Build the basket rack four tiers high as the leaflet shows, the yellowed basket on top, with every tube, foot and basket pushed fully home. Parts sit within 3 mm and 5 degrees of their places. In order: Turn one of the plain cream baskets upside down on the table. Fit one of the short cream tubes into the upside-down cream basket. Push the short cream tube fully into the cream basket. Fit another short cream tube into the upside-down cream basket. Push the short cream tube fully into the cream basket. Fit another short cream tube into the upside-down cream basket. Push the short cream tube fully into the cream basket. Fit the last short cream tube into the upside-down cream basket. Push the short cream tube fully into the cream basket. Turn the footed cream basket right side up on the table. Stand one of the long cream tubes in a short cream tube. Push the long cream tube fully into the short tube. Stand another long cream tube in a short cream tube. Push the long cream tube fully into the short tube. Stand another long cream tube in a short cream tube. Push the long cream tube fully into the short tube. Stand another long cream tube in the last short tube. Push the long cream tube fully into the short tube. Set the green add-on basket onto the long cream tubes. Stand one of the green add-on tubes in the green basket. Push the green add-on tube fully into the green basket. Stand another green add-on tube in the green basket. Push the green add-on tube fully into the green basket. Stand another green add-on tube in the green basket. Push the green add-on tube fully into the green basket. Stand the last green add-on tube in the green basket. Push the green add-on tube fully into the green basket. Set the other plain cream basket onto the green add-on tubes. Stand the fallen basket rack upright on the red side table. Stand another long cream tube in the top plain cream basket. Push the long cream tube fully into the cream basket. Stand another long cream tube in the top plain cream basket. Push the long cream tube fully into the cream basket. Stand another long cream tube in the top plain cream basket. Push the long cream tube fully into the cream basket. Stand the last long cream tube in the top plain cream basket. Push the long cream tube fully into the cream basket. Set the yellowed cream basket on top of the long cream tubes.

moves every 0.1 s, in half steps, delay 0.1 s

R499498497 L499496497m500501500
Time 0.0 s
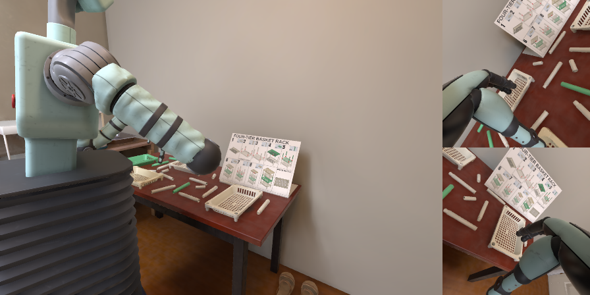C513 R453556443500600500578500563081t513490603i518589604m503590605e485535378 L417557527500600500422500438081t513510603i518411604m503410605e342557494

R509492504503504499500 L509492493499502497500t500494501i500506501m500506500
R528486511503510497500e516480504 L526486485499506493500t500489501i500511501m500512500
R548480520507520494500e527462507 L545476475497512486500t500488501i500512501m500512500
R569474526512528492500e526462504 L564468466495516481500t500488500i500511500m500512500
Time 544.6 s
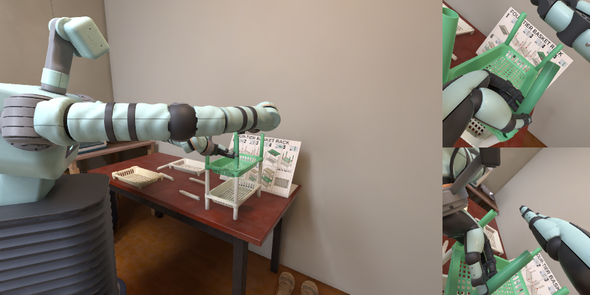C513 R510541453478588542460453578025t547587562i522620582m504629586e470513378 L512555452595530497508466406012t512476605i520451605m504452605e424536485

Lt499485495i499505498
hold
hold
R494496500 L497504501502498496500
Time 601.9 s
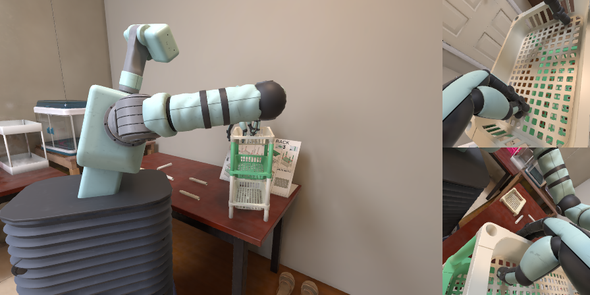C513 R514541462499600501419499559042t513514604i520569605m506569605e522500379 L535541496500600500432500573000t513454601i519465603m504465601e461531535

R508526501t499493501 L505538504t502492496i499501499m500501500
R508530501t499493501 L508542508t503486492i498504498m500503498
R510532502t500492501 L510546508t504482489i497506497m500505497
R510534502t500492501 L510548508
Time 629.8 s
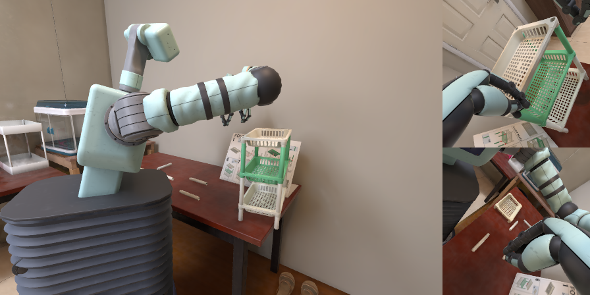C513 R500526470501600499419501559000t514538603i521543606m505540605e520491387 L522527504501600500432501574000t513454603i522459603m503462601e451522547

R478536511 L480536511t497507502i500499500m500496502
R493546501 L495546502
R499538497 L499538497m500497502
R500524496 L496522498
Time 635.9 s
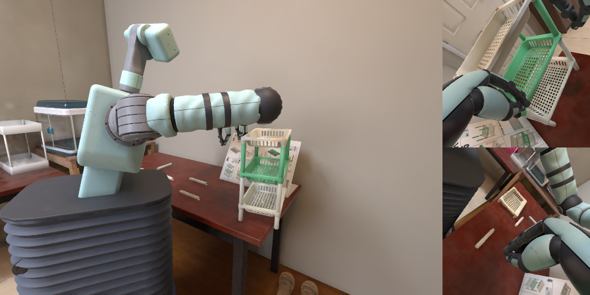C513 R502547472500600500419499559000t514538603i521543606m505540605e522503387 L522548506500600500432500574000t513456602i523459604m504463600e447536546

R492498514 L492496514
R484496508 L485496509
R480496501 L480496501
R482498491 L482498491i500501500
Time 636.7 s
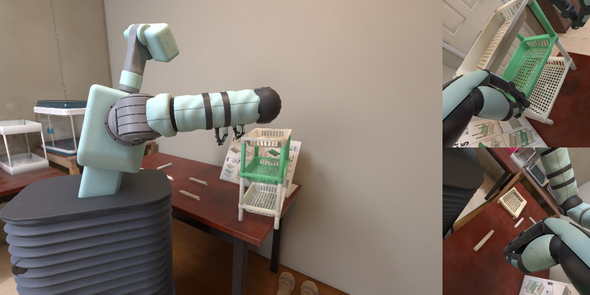C513 R499547472500600501419500559000t514537602i521543606m505540605e522503388 L519547506500600500432500574000t513456602i522459604m504463600e444536548

R505498504 L505496504
R501498503
hold
hold
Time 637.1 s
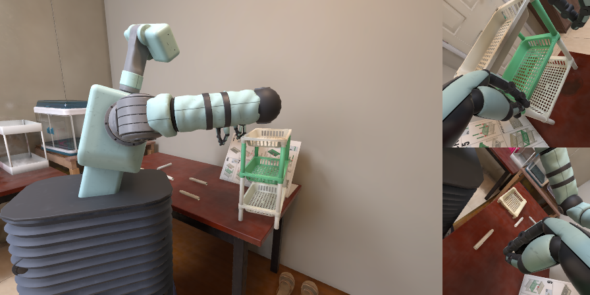C513 R500547473500600500419500559000t514537602i521543606m505540605e522503388 L520547507500600500432500574000t513456602i522459604m504463600e445536547

Lm500496503
L498498499
R501508503 L501510503
R504524506 L504526506
R500524506t500502500 L500526506m500496502
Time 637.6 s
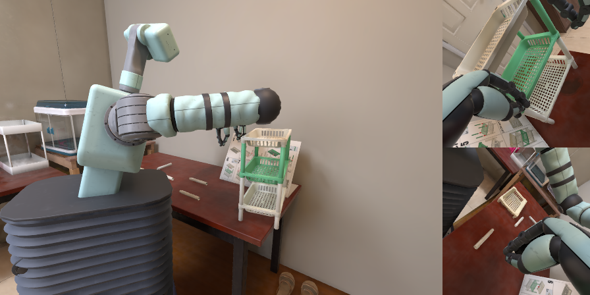C513 R500549473500600500419500559000t514537602i521543606m505540605e522504389 L521549507500600500432500574000t513457602i522459604m504463600e445536547

R491510507 L491510507
R483498499 L485498500e496508500
R483496489 L485496489e500508496
R492496482 L492496482e505504493
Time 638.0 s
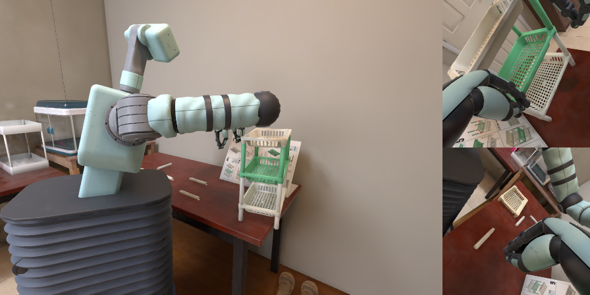C513 R498551474500600500419500559000t514538603i521543606m505540605e522505389 L519552508500600500432500574000t513457602i523459604m504463600e443540547

R501496481 L502496479e512502492
R511498485 L509498484e517502490
R515498491 L514498493e518500488
R514496502 L514496502
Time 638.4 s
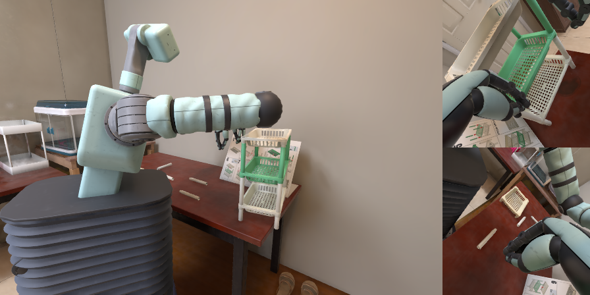C513 R500551471500600501419499559000t514538603i521543606m505540605e522505387 L520552505500600500432500574000t513457602i523459604m504463600e444540546

R511496509 L510496508
R502498512 L502496512
R493498512 L493496512
R490496504 L489496506
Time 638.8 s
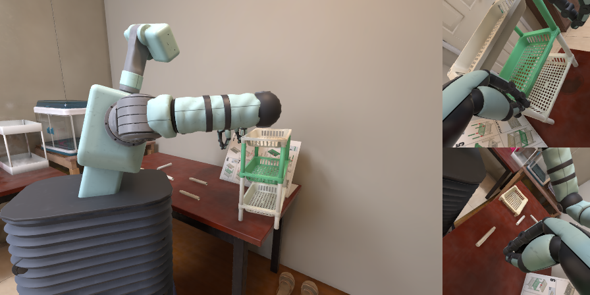C513 R501551473500600500419499559000t514538603i521543606m505540605e522505388 L522552507500600500432500574000t513457602i523459604m504463600e446539546

R490496494 L489496495
R493498491 L493496491
R496498494
hold
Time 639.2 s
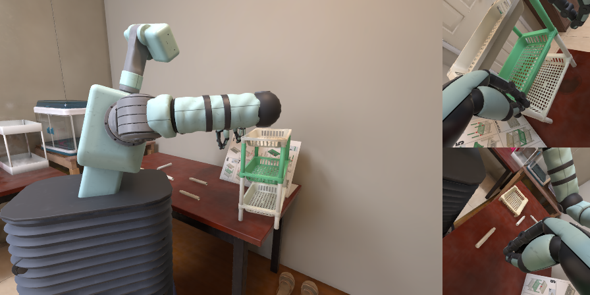C513 R500551473500600501419500559000t514538603i521543606m505540605e522505388 L520552507500600500432500574000t513457602i523459604m504463600e444539547

Rt500501499
hold
R500508500 L500510500
R502524505 L502528505
R499524508 L499526508
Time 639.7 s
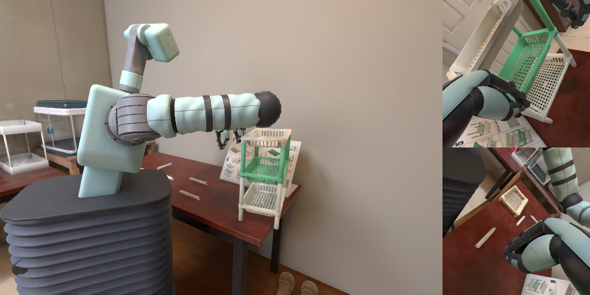C513 R500552473500600501419500559000t514537602i521543606m505540605e522506389 L520553507500600500432500574000t513457602i523459604m504463600e444540546

R491510507 L491512507m499496503
R486500498 L486498498
R486496488 L485496489
R492496482 L492496484
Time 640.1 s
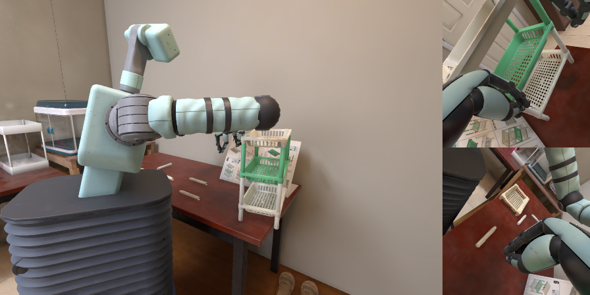C513 R499556474500600500419500559000t514537602i521543606m505540605e522508390 L519557508500600500432500574000t513457602i523459604m504463600e442542547

R501498481 L501496481
R511498485 L511496485
R515498491 L515498491
R514498502 L515498500
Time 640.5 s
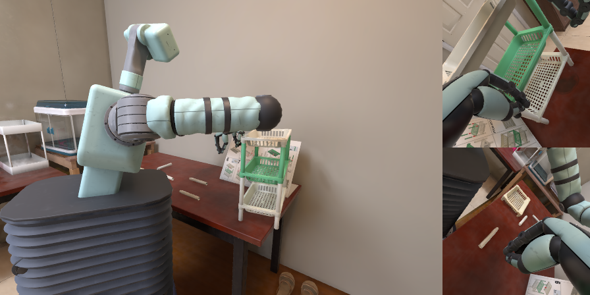C513 R499556471500600501419499559000t514537602i521543606m505540605e522508387 L520557505500600500432500574000t513457602i523459604m504463600e443542546

R511496509t500502500 L511496509500500500500
R502496512 L502496512
R493496512 L493496512
R489496506 L489496506
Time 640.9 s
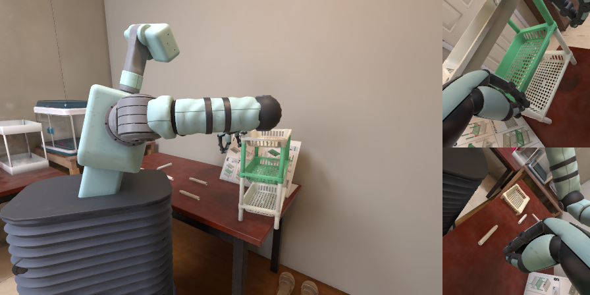C513 R501556473500600500419499559000t514538603i521543606m505540605e522508389 L522557507500600500432500574000t513457602i523459604m504463600e444542546

R489498495 L489496495
R493498491 L493496491t497504502
Lm500496502
hold
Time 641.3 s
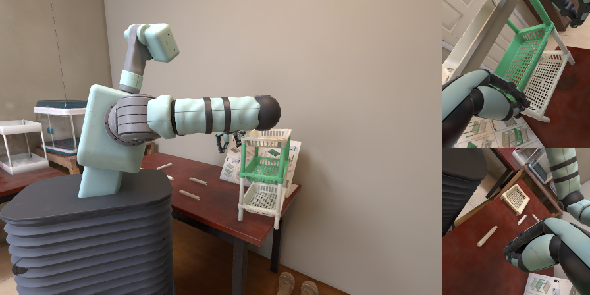C513 R500556473500600501419500559000t514538603i521543606m505540605e522508388 L520557507500600500432500574000t513456602i523459604m504463600e443542546

hold
R496488498 L498486499t497505501
R497476497 L499476497
R499468497 L499468497e512488496
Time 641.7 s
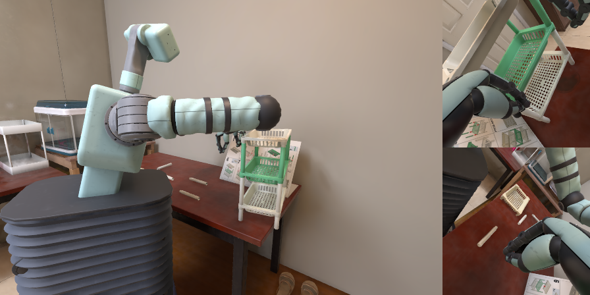C513 R500555473500600500419500559000t514538603i521543606m505540605e522507388 L520556507500600500432500574000t513456602i523459604m504463600e443541546

R502464496 L502462496e518484494
R514460486 L514458486
R530458475 L528458475
R543458464t500501499 L541454463
